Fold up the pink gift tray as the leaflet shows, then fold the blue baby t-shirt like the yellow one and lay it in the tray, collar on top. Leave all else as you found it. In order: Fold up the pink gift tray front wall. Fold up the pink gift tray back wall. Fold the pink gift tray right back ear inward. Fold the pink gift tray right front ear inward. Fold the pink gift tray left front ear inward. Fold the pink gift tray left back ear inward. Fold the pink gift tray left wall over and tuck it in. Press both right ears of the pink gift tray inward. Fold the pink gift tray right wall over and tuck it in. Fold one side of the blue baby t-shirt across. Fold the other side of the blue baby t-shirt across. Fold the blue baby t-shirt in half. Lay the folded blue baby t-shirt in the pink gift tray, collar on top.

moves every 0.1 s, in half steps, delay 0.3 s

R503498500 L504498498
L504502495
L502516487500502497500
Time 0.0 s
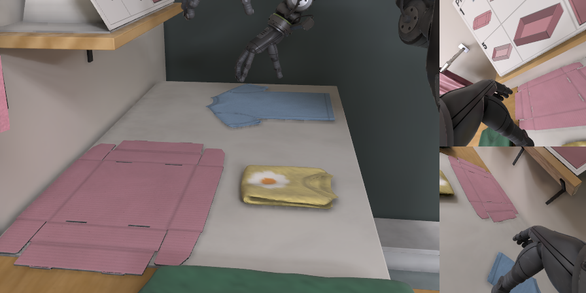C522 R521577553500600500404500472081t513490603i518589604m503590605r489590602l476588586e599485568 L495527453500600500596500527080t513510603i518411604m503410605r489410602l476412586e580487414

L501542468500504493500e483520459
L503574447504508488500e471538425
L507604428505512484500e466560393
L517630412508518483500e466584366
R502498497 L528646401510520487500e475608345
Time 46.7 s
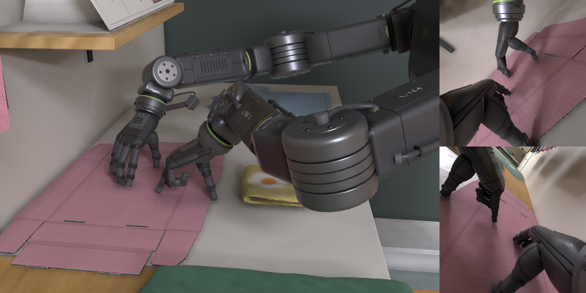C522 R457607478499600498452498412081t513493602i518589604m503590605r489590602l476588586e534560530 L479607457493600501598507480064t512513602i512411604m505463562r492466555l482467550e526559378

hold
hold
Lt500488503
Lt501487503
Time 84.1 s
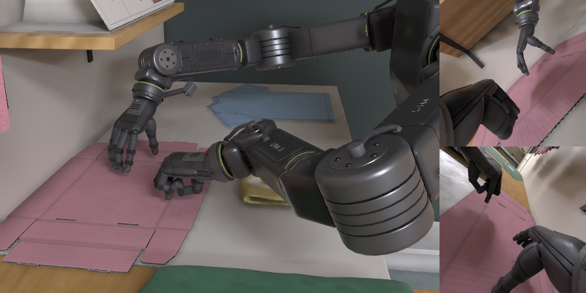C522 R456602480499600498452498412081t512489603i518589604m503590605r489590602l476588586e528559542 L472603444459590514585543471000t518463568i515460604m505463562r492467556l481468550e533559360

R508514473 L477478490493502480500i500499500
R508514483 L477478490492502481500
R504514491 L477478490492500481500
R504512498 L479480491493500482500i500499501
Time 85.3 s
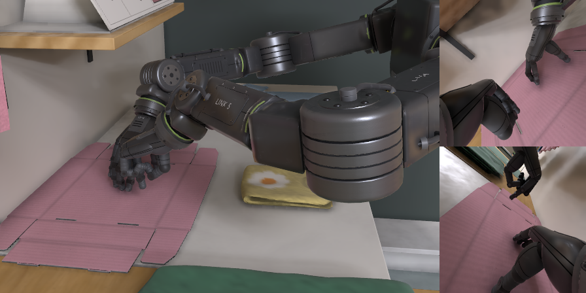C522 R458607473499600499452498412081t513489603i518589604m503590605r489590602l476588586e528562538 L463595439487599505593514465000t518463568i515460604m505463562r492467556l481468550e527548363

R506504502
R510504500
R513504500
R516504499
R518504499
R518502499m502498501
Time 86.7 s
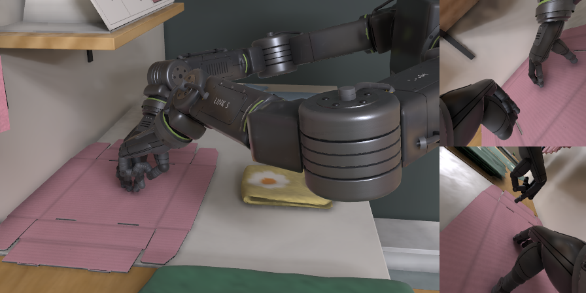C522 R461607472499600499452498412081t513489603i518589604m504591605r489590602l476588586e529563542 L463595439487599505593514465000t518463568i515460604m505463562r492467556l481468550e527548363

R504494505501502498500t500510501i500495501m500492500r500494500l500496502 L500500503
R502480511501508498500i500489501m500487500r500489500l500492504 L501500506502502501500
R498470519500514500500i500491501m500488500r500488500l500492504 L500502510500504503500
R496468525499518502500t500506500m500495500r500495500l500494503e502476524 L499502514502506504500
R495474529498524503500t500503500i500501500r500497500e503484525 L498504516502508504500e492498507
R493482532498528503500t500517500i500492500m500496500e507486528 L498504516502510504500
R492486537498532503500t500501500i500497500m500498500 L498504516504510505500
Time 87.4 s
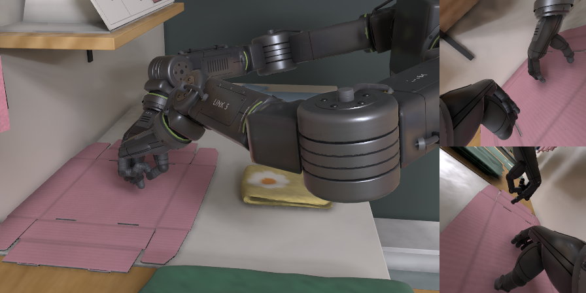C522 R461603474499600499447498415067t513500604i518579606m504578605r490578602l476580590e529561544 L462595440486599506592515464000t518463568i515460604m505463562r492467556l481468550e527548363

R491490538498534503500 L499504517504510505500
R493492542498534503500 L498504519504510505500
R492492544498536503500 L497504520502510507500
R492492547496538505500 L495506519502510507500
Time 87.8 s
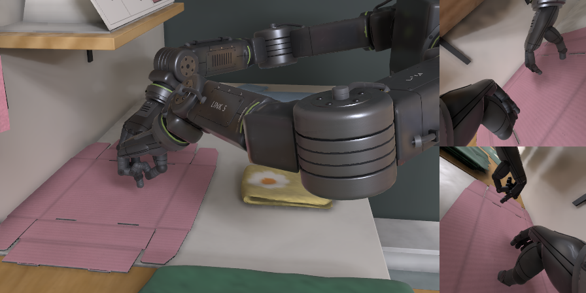C522 R459601481497600498431496428059t513504604i518576606m504576605r490577602l476578591e531558549 L461596444484598509589519458000t518463568i515460604m505463562r492467556l481468550e526548364

R492492550498538506500 L497506520502510507500
R491492551499538504500 L497506520504510505500
R492494554499538504500 L497504520504510505500
R490494556498540503500 L497504520504510505500
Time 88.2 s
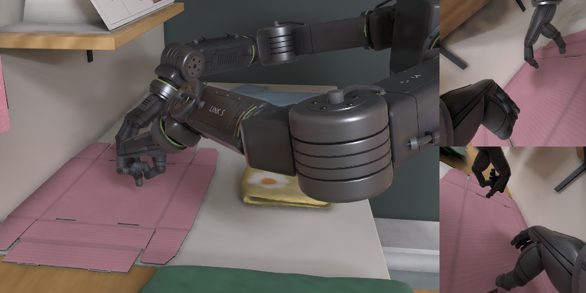C522 R457600489493600497417493444061t513502604i518576606m504576605r490577602l476578591e533558555 L460597447481598511586522453000t518463568i515460604m505463562r492467556l481468550e525549365

R491496558498540503500 L495506519505510506500
R491496558498538506500 L497506518505510506500
R491496558499536504500 L498506519504510505500
R492496557499536504500 L498504519502510507500
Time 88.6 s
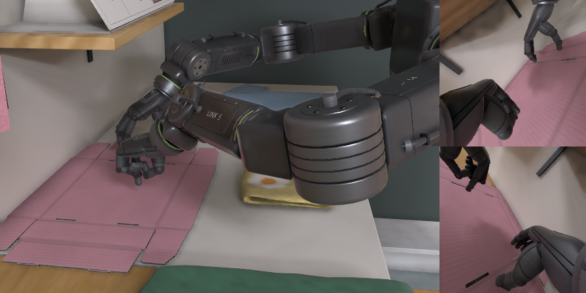C522 R455599498491600498407491465061t513502604i518576606m504576605r490577602l476578591e536558559 L459598450479597514582526449000t518463568i515460604m505463562r492467556l481468550e525551366

R491496558499534504500e511498516 L497504518502510507500
R492498557499532504500e509496514 L498504516504510505500
R493498555499532504500 L498504516502508504500
R494498551498530503500 L499504514502508504500
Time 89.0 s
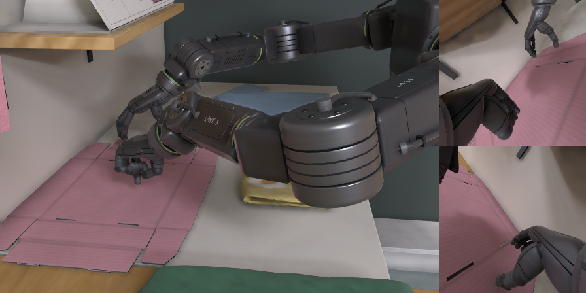C522 R454599506489599499402489482061t513502604i518576606m504576605r490577602l476578591e538559562 L459599453476596517579529445000t518463568i515460604m505463562r492467556l481468550e524552368

R494498548498526503500 L498504513502508504500
R495498539499520502500 L498502509502506504500
hold
hold
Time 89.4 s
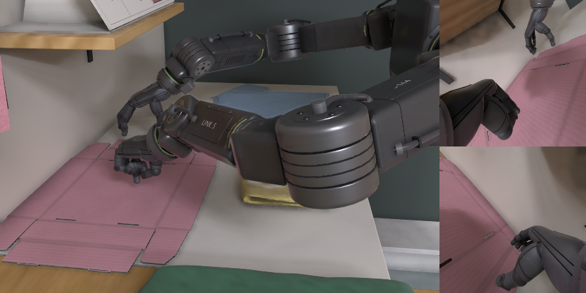C522 R452599516486599500401486501061t513502604i518576606m504576605r490577602l476578591e540559565 L458600456475595519575532442000t518463568i515460604m505463562r492467556l481468550e523553369

hold
hold
hold
hold
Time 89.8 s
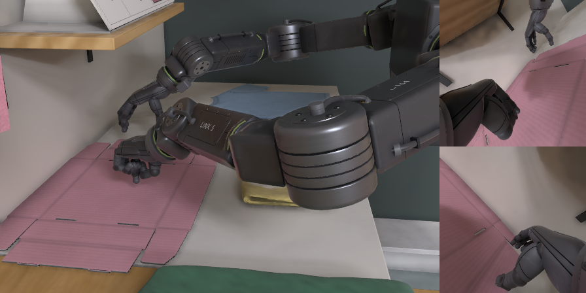C522 R452598518486599500401486504061t513502604i518576606m504576605r490577602l476578591e540559565 L457600456474595520574532441000t518463568i515460604m505463562r492467556l481468550e523553369

L503498502
hold
hold
L503498500
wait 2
Rt500499500i500501500m500499500
R503498500t500496500i499504500m500490499r500494499l501499500
Rt500492500i497509499m500473486r500473492l502484502
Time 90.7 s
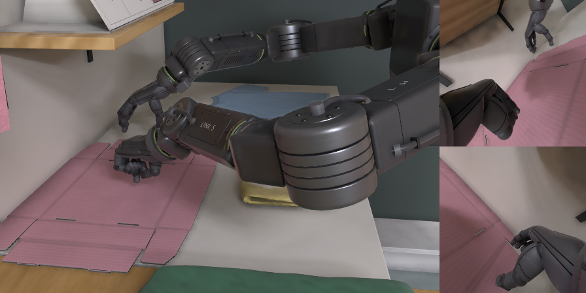C522 R452598518486599500401486504061t513502604i518576606m504576605r490577602l476578591e540559565 L458600456474595520574532441000t518463568i515460604m505463562r492467556l481468550e523553369

Rt500489499i496511498m501463467r501459472l505462493
Rt500491499i496509498m501472462r502465458l506456471
Rm501487472l504472459
Rl501492467
R503500500m501499495r501500496
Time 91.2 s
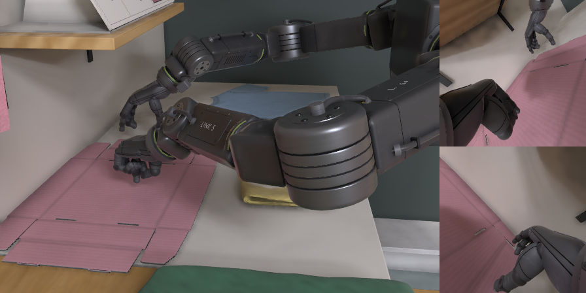C522 R452598518486599500401486504059t513492604i514587604m504539576r491537577l481541584e540559565 L458600456474595520574532441000t518463568i515460604m505463562r492467556l481468550e523553369

Rr500500498
R502500501t500508501i500490500m500500499r500500496l500500499
R496500505t500509500i500489499r500500497l500500499
R490500510t500508498i500491496
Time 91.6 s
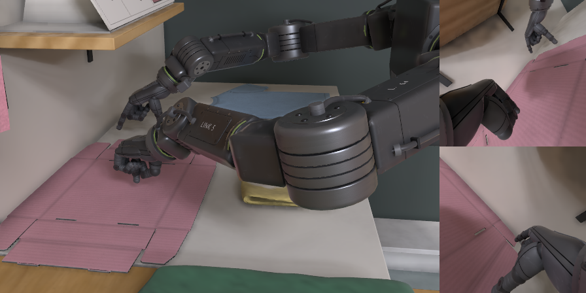C522 R452599518486599500401486504061t512490603i513589604m505536562r492534559l482533551e540559565 L458600456474595520574532441000t518463568i515460604m505463562r492467556l481468550e523553369

R488500513t500506495i500496496
R483500515t500509500i500494501r500500499
R482500517t500500499i500499499
R481500518t500501499i500499500
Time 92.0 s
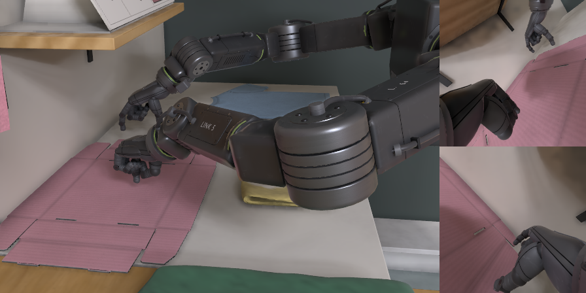C522 R450599519487599500401487504044t513500602i513577601m505536562r492533556l482533550e540559565 L458600456474595520574532441000t518463568i515460604m505463562r492467556l481468550e523553369

R481502518t501509498i501491498m500500499r500501499l500500499
R482502517t500499498i500502498m501500500r500500501l501500500
R484502518t500502500i500498500r500501500
R485500516t499494498i499506499m500500501r500500501l500500501
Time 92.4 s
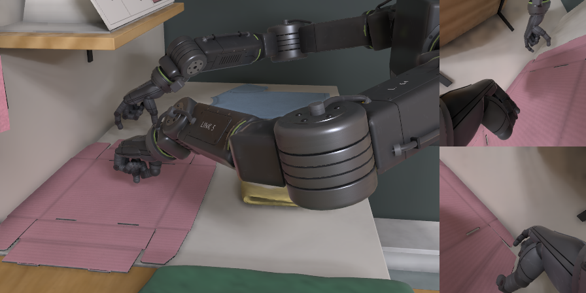C522 R447599521487599500401487504040t513503601i513575601m505536562r492533555l482533550e539559564 L458600456474595520574532441000t518463568i515460604m505463562r492467556l481468550e523553369

R486500515
R489500512
hold
Ri500501500
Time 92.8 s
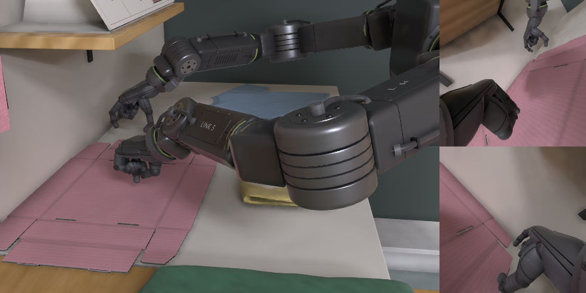C522 R444600525487599500401487504040t512503599i513575600m505536563r492534556l482533550e538559563 L458600456474595520574532441000t518463568i515460604m505463562r492467556l481468550e523553369

hold
hold
Rt505499504
Rt505493503
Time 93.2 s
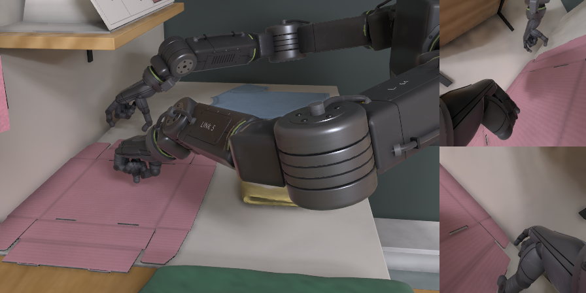C522 R443600525486599500401486504042t512502599i512577599m505536563r492534556l482533550e538559562 L458600456474595520574532441000t518463568i515460604m505463562r492467556l481468550e523553369

Rt505492502
Rt507491500
Rt508492500
Rt508493500
Rt509494499
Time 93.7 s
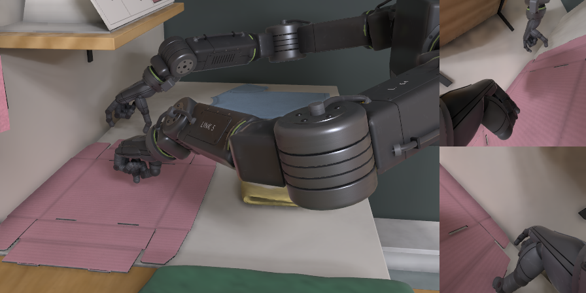C522 R443600525486599500401486504050t519494602i512577599m505536563r492534556l482533550e538559562 L458600456474595520574532441000t518463568i515460604m505463562r492467556l481468550e523553369

Rt511494497
Rt512494496
Rt513496495
Rt513498495
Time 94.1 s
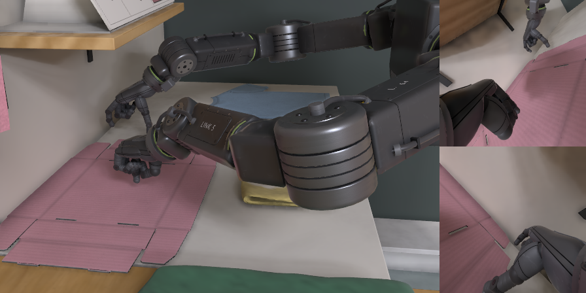C522 R443600525486599500401486504058t528486601i512577599m505536563r492534556l482533550e538559562 L458600456474595520574532441000t518463568i515460604m505463562r492467556l481468550e523553369

Rt514500495
Rt511501496
Rt510501496
R499498502t512502494
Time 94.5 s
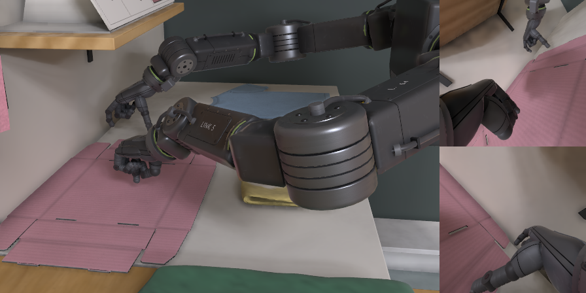C522 R443600525486599500401486504062t544482596i512577599m505536563r492534556l482533550e538559562 L458600456474595520574532441000t518463568i515460604m505463562r492467556l481468550e523553369

R495500504500502503500t511502494
R491502506500504503500t510502494
R488506506500506503500t508502495
R487506508500506503500t507501496
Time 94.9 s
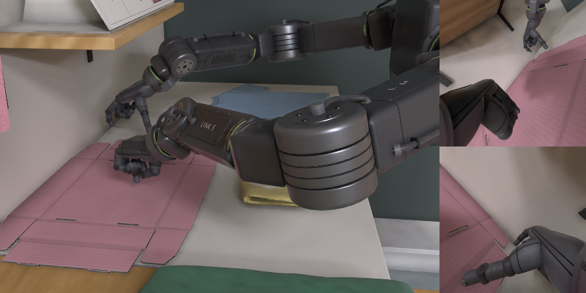C522 R442600526486599500401486504061t561483589i512577599m505536563r492534556l482533550e538559562 L458600456474595520574532441000t518463568i515460604m505463562r492467556l481468550e523553369

R485506506500506503500t506501496
R483506509500506503500t508502494
R483506509500506503500t511503491
R483508509500506503500t509503492
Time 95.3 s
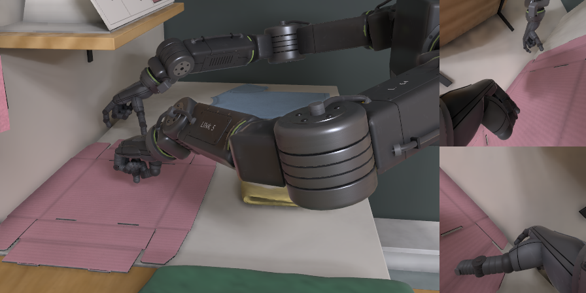C522 R440601527485599501401485507059t570485583i512577599m505536563r492534556l482533550e537559560 L458600456474595520574532441000t518463568i515460604m505463562r492467556l481468550e523553369

R483508509502506504500t509504491
R483506509502506504500t510505489
R483506509502506504500
R484504508499506504500t507503491
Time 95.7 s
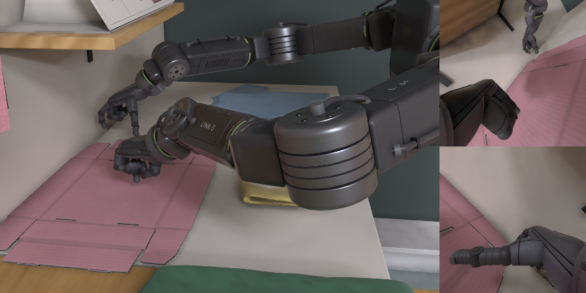C522 R437602528484599502402484510055t580489575i512577599m505536563r492534556l482533550e535560558 L458600456474595520574532441000t518463568i515460604m505463562r492467556l481468550e523553369

R488504506499506504500t507505489
R491502506t507505488
Rt506505489
Rt505504491
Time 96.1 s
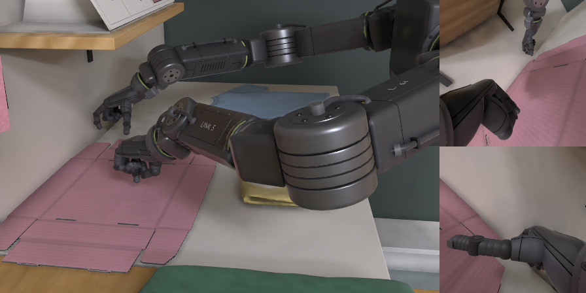C522 R433604530482598502403481514050t591494561i512577599m505536563r492534556l482533550e534560555 L458600456474595520574532441000t518463568i515460604m505463562r492467556l481468550e523553369

Rt504504491
Rt504505490
Rt504507487
Rt499503505
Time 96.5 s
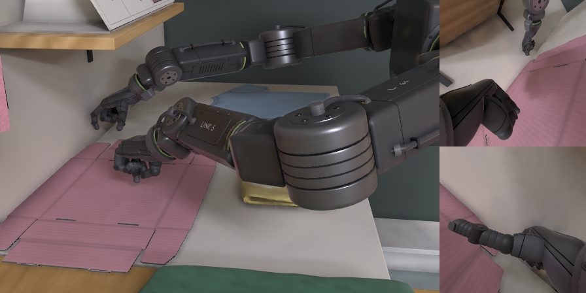C522 R432604530481598503403481515044t598500550i512577599m505536563r492534556l482533550e534561555 L458600456474595520574532441000t518463568i515460604m505463562r492467556l481468550e523553369

Rt488510526
Rt486516529
Rt481527527
Rt482530514
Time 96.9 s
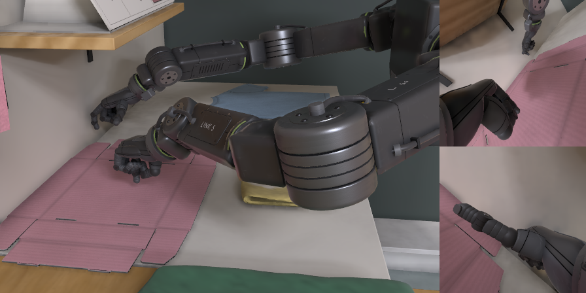C522 R432604530481598503403481515039t601505544i512577599m505536563r492534556l482533550e534561555 L458600456474595520574532441000t518463568i515460604m505463562r492467556l481468550e523553369

Rt479532506
Rt477531499
Rt478528495
Rt482519495
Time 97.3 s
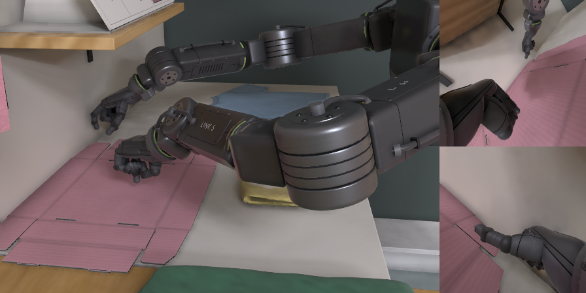C522 R432604530481598503403481515005t577539576i512577599m505536563r492534556l482533551e534561555 L458600456474595520574532441000t518463568i515460604m505463562r492467556l481468550e523553369

Rt487511495
Rt491505497
Rt494502499
Rt496501501
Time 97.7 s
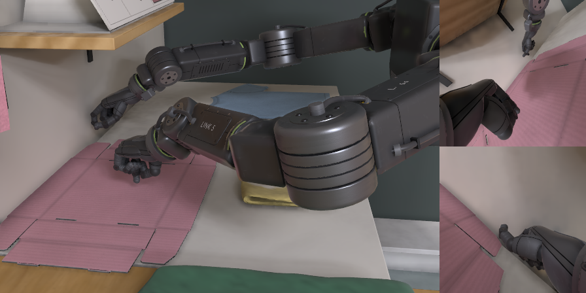C522 R432604530481598503403481515000t553566572i512577599m505536563r492534556l482533551e534561555 L458600456474595520574533441000t518463568i515460604m505463562r492467556l481468550e523553369

Rt497500502
hold
R500502500t498499502
R497508498
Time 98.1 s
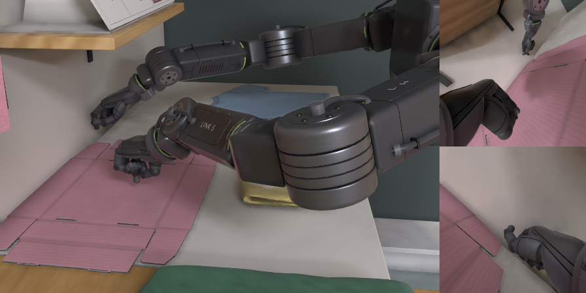C522 R432604530481598503403481515000t546568571i512577599m505536563r492534556l482533551e534561555 L458600456474595520574532441000t518463568i515460604m505463562r492467556l481468550e523553369

R492514497t498499501
R491516496
R492518497t498500501
R495518496t499500501
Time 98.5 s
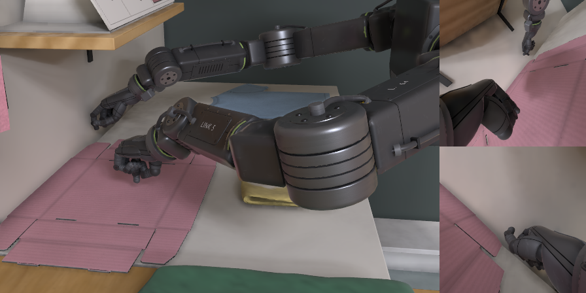C522 R432605530481598503403481515000t545567573i512577599m505536563r492534556l482533551e533561553 L458600456474595520574533441000t518463568i515460604m505463562r492467556l481468550e523553369

R497516498
R500514497t499500501
R501510498
hold
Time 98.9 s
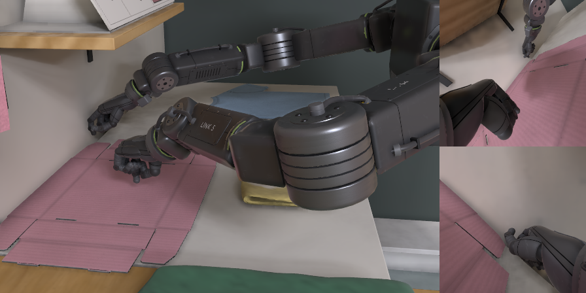C522 R430608529481598503403481515000t543567574i512577599m505536563r492534556l482533551e532562551 L458600456474595520574532441000t518463568i515460604m505463562r492467556l481468550e523553369

hold
hold
hold
R503504500t499499500
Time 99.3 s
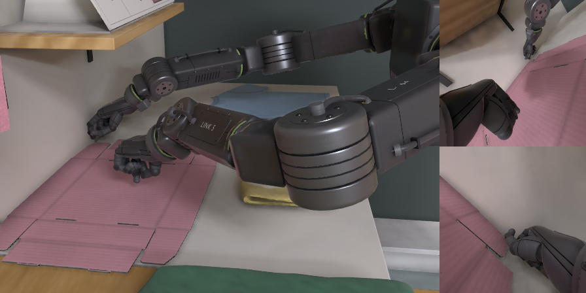C522 R430610529481598503403481515000t542567575i512576599m505536563r492534556l482533551e532563550 L458600456474595520574533441000t518463568i515460604m505463562r492467556l481468550e523553369

R503508500
R501512498
R501512498t499500501
R501512498
R501510498e494496491
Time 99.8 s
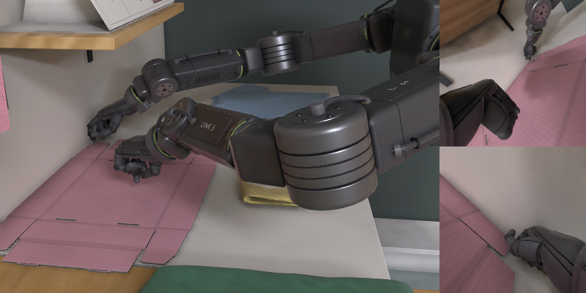C522 R430611529481598503403481515000t541566575i512576599m505536563r492534556l482533551e532563550 L458600456474595520574532441000t518463568i515460604m505463562r492467556l481468550e523553369

Re496498492
R501502498
hold
R503500500
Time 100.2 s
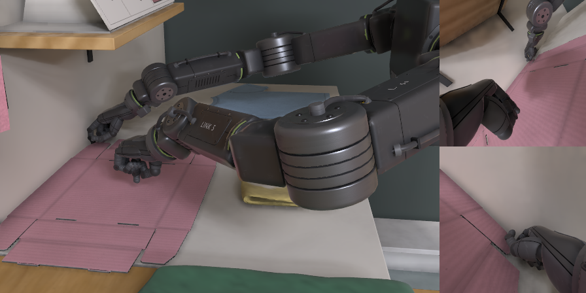C522 R430613529481598503403481515000t540566576i512576599m505536563r492534556l482533551e532564549 L458600456474595520574533441000t518463568i515460604m505463562r492467556l481468550e523553369

hold
Rt499500501
R502498497
R502498491
R499498484
R500498480t499500500
R500498477
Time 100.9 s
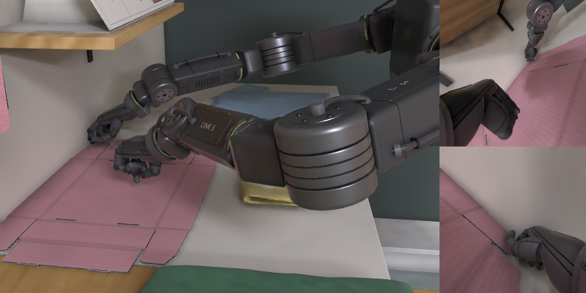C522 R429613528481598503403481515000t539566577i512576599m505536563r492534556l482533551e532564548 L458600456474595520574532441000t518463568i515460604m505463562r492467556l481468550e523553369

R498498476
R499498474
R499498472
R497498470
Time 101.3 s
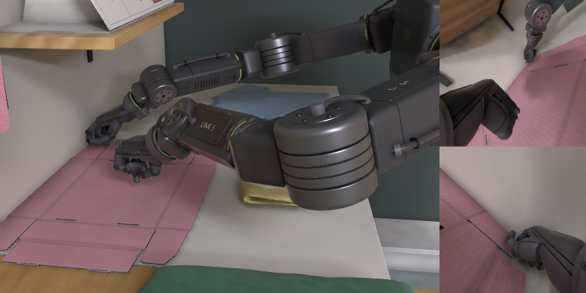C522 R429613525481598503403481515000t538566577i512576599m505536563r492534556l482533551e531564546 L458600456474595520574533441000t518463568i515460604m505463562r492467556l481468550e523553369

R497498470
R499498469
R499498469t499499501
R499498469
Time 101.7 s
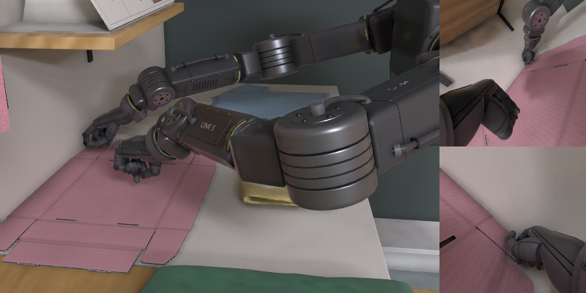C522 R428613520481598503403481515000t538566577i512576599m505536563r492534556l482533551e530564543 L458600456474595520574532441000t518463568i515460604m505463562r492467556l481468550e523553369

R499498469
R497498470t499500500
R497498470
R497498470
